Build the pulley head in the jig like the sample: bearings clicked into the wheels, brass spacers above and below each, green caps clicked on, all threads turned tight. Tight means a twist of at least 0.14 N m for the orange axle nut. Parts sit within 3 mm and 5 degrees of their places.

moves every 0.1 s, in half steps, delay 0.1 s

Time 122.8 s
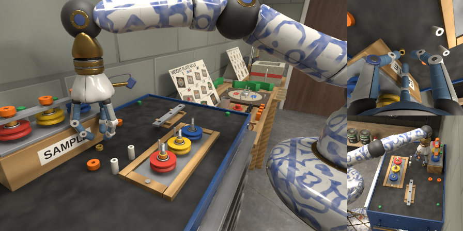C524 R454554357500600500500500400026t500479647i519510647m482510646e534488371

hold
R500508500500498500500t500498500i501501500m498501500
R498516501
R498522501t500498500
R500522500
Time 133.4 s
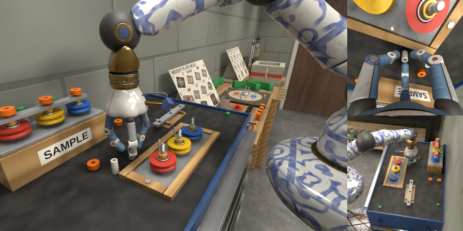C524 R474559349500600500436500423025t500479647i518511647m482510646e547471374

Rt500505500i496497500m504497500
Rt500505500i496497500m504497500
Rt500505500i495498500m504497500
Rt500505500i495498500m505497500
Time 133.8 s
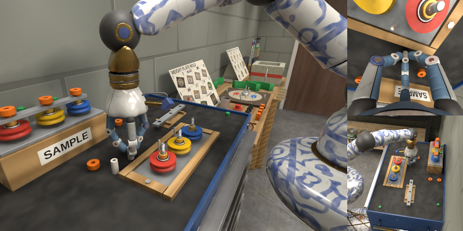C524 R474559349500600500436500423013t500486647i513507647m487507647e547471374

Rt500502499i496498498m504498498
Rt500504497i494496496m506496496
hold
R501494502500498500500i495497497m506497497
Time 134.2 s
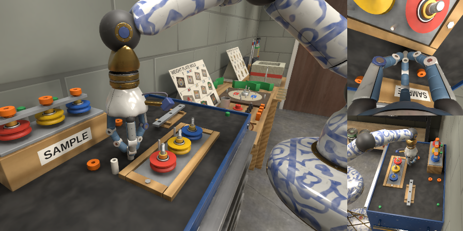C524 R474559349500600500436500423011t500487647i512506647m488507647e547471374

R503486501500496500500
R513474501500486500500
R526464501500470500500
R542454503500450500500e539470519
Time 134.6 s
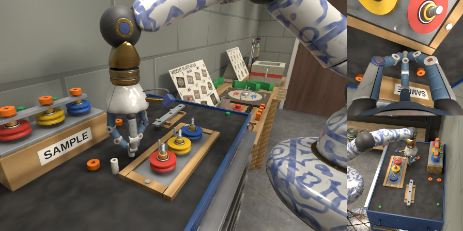C524 R475557349500600500440500420010t500488646i512506647m488507647e548469375

R557448504500432500500e550464526
R559452503502430499500e552466525
R550464503502442499500e543474518
R533480503499458498500e528486513
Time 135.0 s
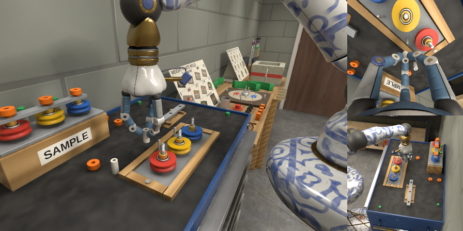C524 R486547349499600501478501402010t500488646i512506647m488507647e558462379

R520494503499474498500
R511502502499486498500
R504504500
R502504499
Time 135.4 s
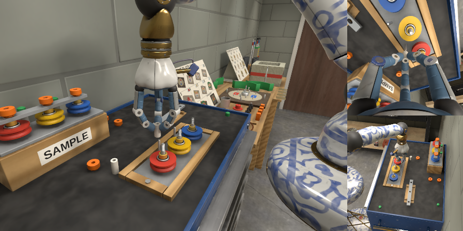C524 R491545350500600501500501400010t500488646i512506647m488507647e563460381

hold
hold
hold
R501502502
R501504502
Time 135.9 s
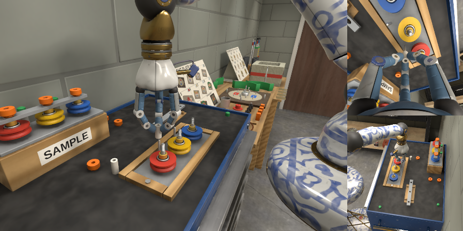C524 R491545350500600500500500400010t500488646i512506647m488507647e562460381

R501506502
R500508500
R500508500
R500506500
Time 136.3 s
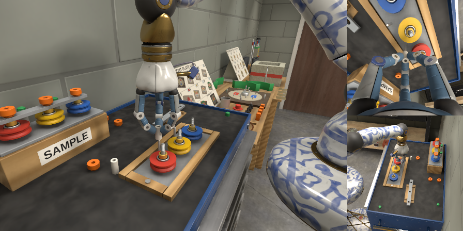C524 R491546350500600500500500400010t500488646i512506647m488507647e562460381

R502504499
hold
hold
R500500500
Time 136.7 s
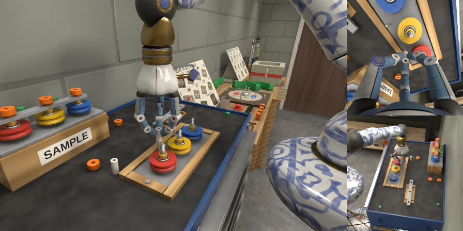C524 R491548350500600500500500400010t500488646i512506647m488507647e562460381

hold
R500506500
R500514500i495499497m506496496
R500520500
R500522500
R500522500
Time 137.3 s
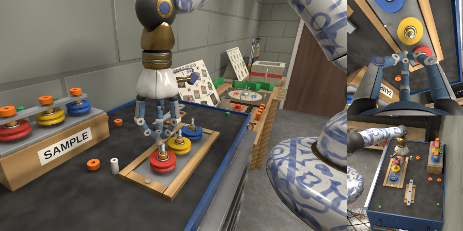C524 R491550350500600500500500400010t500488646i512507646m488506646e561461382

R500522500
R500520500
R500520500
R500516500
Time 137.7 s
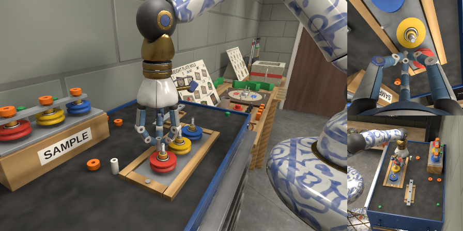C524 R491555350501600501500501400010t500488646i512507646m488506646e560463382

R500510500
R500506500
hold
Rt500503499i495497498m506497498
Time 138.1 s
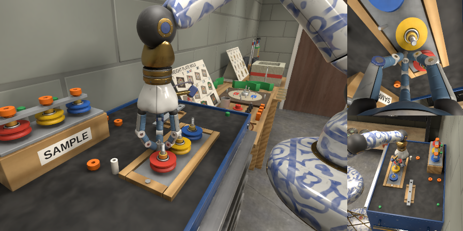C524 R491557350500600501500501400010t500488646i512507646m488506646e559463382

hold
hold
R500498500500496500500t500502499i497499499m503499498
R500498500500494500500t500501500i500501500m500500499
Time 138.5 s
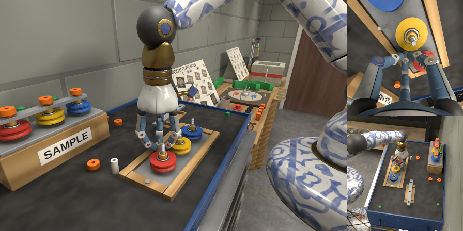C524 R491557350500600501500501400010t500487647i512506646m488506647e559463382

Rt500499500i501501500m499500500
R500500500500498500500t500498500i501501500m498501500
Rt500498500i502501500m498501500
R500498500t500497500i502502500m497501500
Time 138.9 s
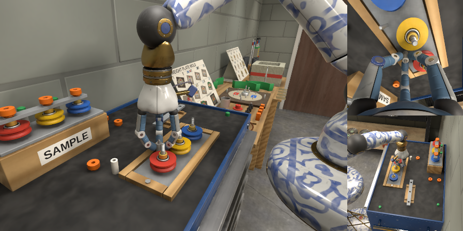C524 R491557350500600501503501400013t500486647i513507647m487507646e559463382

R500486500500502500500t500496500i503502500m498502500
R497472497500506500500m498502500
R483462489
R467460480t500499500
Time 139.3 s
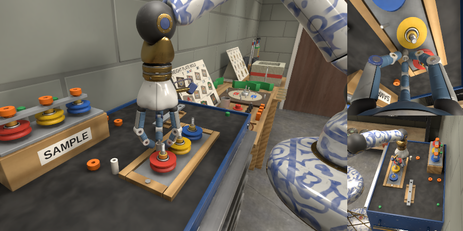C524 R491554350500600501501501400020t500482647i516509647m484509646e560463382

R453468471
R447482467
R444492465
R444496465
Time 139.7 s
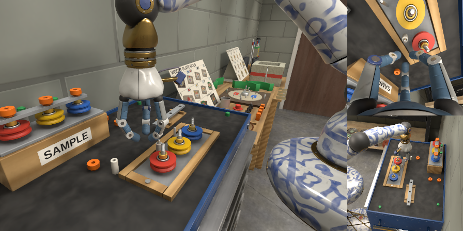C524 R482548345501600500501500400022t500481647i516509647m484510646e553466378

R447500467
R450504470
R464508477
R478510487
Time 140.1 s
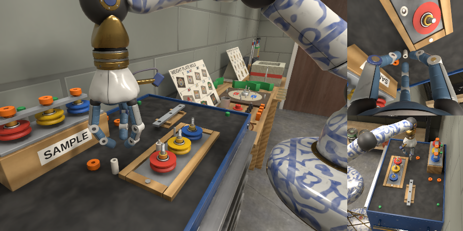C524 R471548337501600501501501400022t500481647i516510647m484510646e544473371

R491508493
R497506497
hold
hold
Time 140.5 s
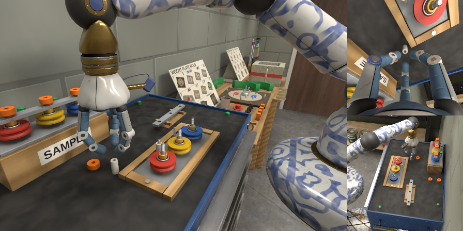C524 R468550335501600501501501400022t500481647i516509647m484510646e541476369

hold
hold
R500508500t500498500i502501500m498501500e498506507
R500516500e496508508
R500522500t500498500e496508506
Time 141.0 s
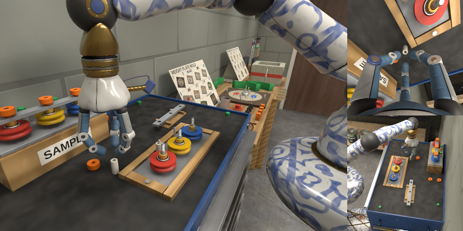C524 R468551336500600501501501400024t500480647i517510647m483510646e541476369

R500522500e497506503
R500522500e497508503
R500522500
R500520500
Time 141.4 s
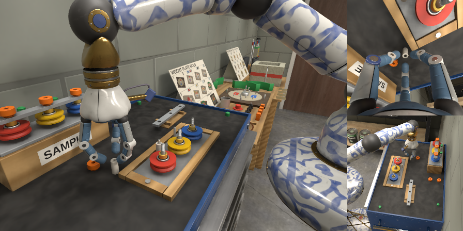C524 R468556336500600501501501400026t500479647i518511647m482511646e540478370

R500518500
R500512500
R500506500
R500502500
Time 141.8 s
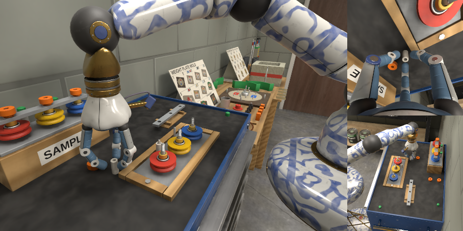C524 R468559336500600501501501400026t500479647i518511647m482511646e539479370

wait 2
Rt500503500i497499500m502499500
Rt500505500i496497500m504498500
Rt500505500i496497500
Rt500505500i495497500m504498500
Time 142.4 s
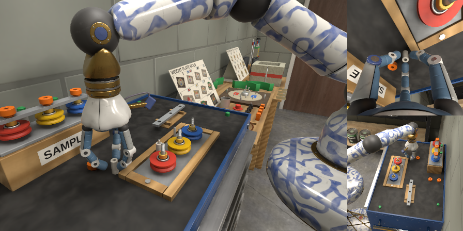C524 R468559336500600501501501400022t500481647i516510647m483510646e539479370

Rt500505500i495498500m504497500
Rt500505500i495498500m504497500
Rt500506500i495497500m504497500
Rt500503498i496498498m503498498
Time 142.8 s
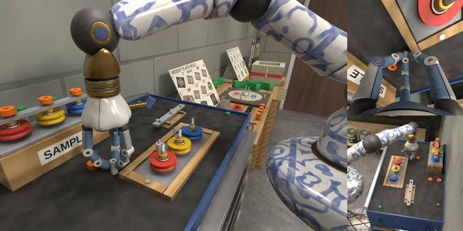C524 R468559336500600501501501400012t500487647i512507647m487507647e539479370

R503500501t500504497i494496496m506497496
R503492503
R507482508
R522474519
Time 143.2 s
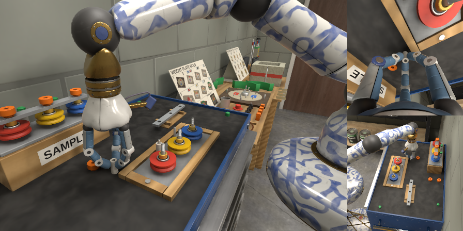C524 R468559336500600501501501400010t500487647i511506647m488507646e539479371

R539472535
R553468551
R562468558
R567468565
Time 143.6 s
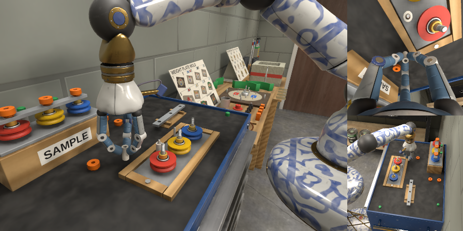C524 R475553342500600501501501400010t500487646i511506647m488507646e547471376

R569470564e572456539
R569472564
R566474563
R560478557
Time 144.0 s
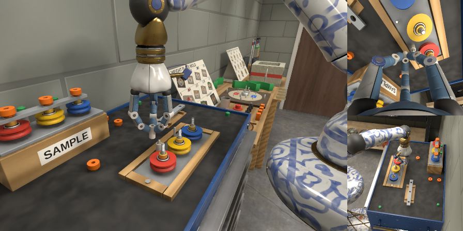C524 R489547355500600500500500400010t500487646i511506647m488507646e562461383

R549486546
R533496530
R520502518
R507506508
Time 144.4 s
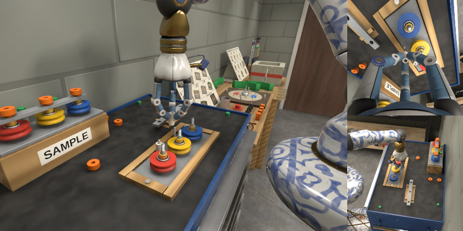C524 R499544365500600500501500400010t500487646i511506647m488507646e574455386

R503506503
hold
hold
hold
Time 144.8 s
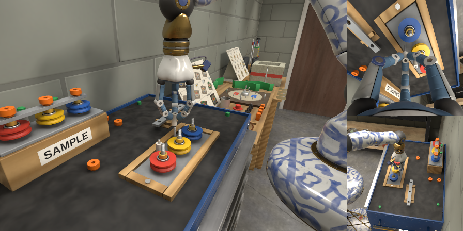C524 R501545366500600500501500400010t500487646i511506647m488507646e575455386

R500502500
R501504502
R501506502
R501508502
R502508499
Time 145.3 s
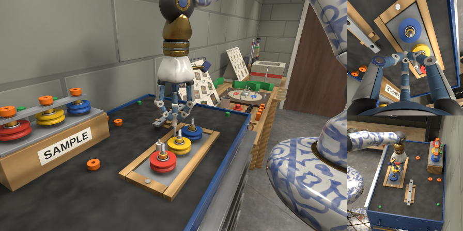C524 R501546367500600500501500400010t500487646i511506647m488507646e574456386

R502508499
R500506500
Ri493498496m504498498
hold
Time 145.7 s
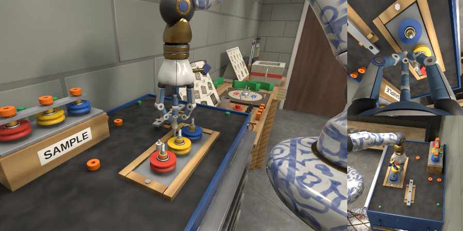C524 R501548367501600500501500400010t500487646i511506647m488507646e574456387

hold
R500508500i494497497m505497498
R500518500
R500524500
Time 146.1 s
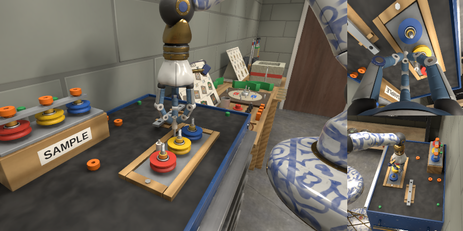C524 R501548367501600500501500400010t500488646i511507646m487507646e574456387

R500522500
R500522500
R500522500
R502522499
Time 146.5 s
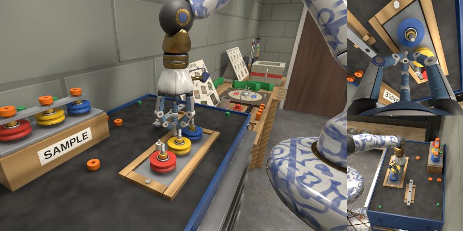C524 R501553367501600500501500400010t500488646i511507646m487507646e572458388

R502518499
R500512500i495496497m506498497
R501506502
R501502502
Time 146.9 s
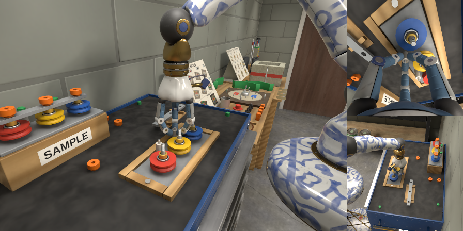C524 R501557366501600500501500400010t500488646i511507646m487507646e570459388

hold
hold
R500500500500498500500t500502499i497499499m503499499
R500500500500494500500t500499500i499500500m500499500
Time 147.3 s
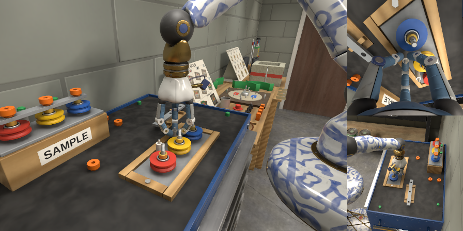C524 R501557367501600500501500400010t500488646i511506646m488507646e570459388

Ri501500500m499500500
Rt500498500i501501500m498501500
Rt500498500i502501500
R500496500t500497500i503502500m498502500
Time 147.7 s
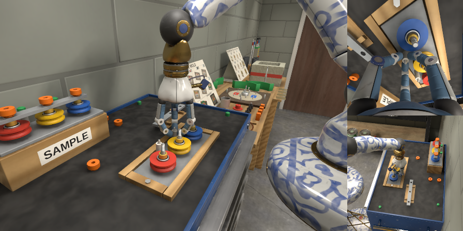C524 R501557367501600500503500400014t500486647i513507647m486508646e570459389

R500484500500504500500t500493500i506503500m495503500
R498472505501506502500i505503500e511494500
R486464526503504501500
R474464550
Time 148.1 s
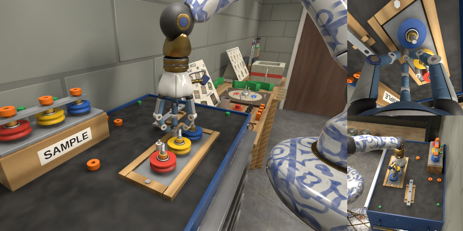C524 R500553367500600501501501400025t500479647i518510647m482511646e572458388

R460478575504500500500
R451492591506500500500
R446504601508500499500
R447508603509500501500
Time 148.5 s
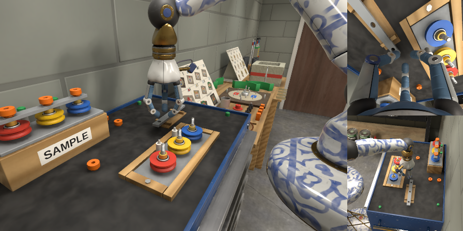C524 R492549384500600504501504400027t500478647i519511647m481511646e570462392

R447508603509500501500
R446508601509500501500
R446510601509500501500
R446510601509500501500
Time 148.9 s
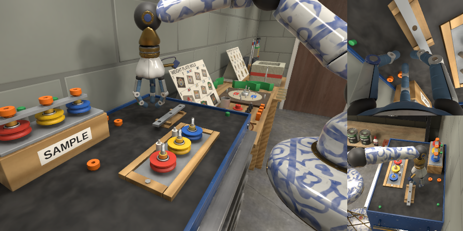C524 R481551405501600509501509400027t500478647i519511647m481511646e561472397

R446508601509500501500
R446508600510500503500
R453508584510500503500
R464506565
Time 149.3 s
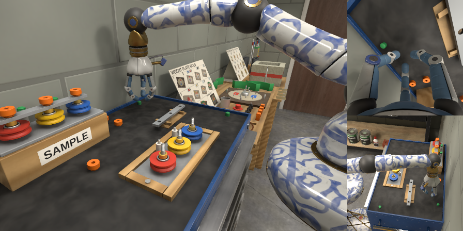C524 R470553426501599513500513401027t500478647i519511647m481511646e550486398

R477502541
R486502525504500500500
R492500514
R495500508
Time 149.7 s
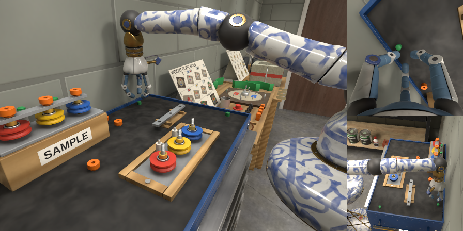C524 R466553433500599516501516401027t500478647i519511647m481511646e542497395

hold
hold
hold
R500506500
R501514502
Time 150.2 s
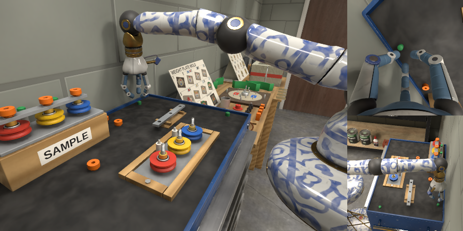C524 R465553434500599516501516401027t500478647i519511647m481511646e540499394

R501518502
R501518502
R500518500
R500518500
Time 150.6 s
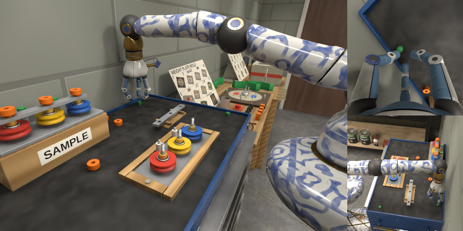C524 R465557434500599516501516401027t500478647i519511647m481511646e541499395

R500516500
R500516500
R500512500
R500506500
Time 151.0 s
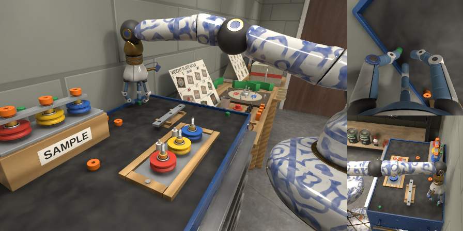C524 R465560434500599516501516401027t500478647i519511647m481511646e541500396

R502502499
hold
R505502496
R509502490t500499500
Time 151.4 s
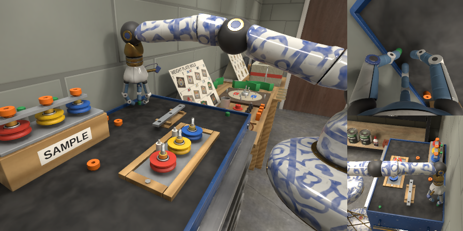C524 R465561434500599517501517401027t500478646i519511647m481511646e542499396

R514500486e523476517
R515500484e524478519
R518500485
R517500483
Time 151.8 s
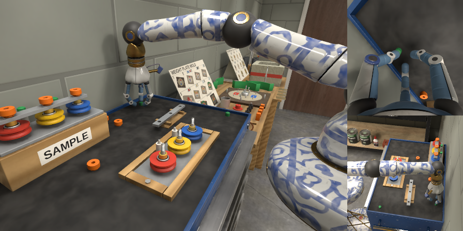C524 R468561432500599517500517401028t500477646i519511647m481511646e546495399

R516500485
R511502489t500501501
R508502493
R505500496
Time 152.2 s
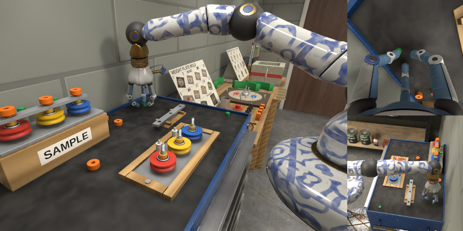C524 R471561429500599517500517401028t500478646i519511647m481511646e550490401

R501496497
R500488500
R499480503497500499500
R500476506496500500500t500500499
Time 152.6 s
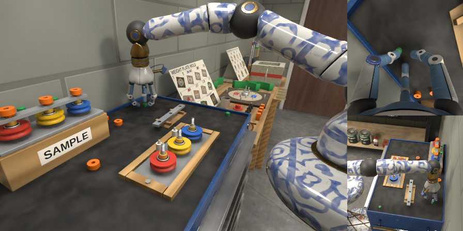C524 R471560429500599517500517401027t500478647i519511647m481511646e550489401

R499476515489500500500
R500476523483500500500
R498482524483500500500
R499488520485500499500
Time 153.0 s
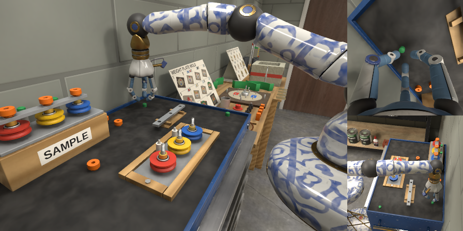C524 R471555431500600509500509400027t500478646i519511647m481511646e549492401

R500492513489500500500
R501496508494500500500
hold
hold
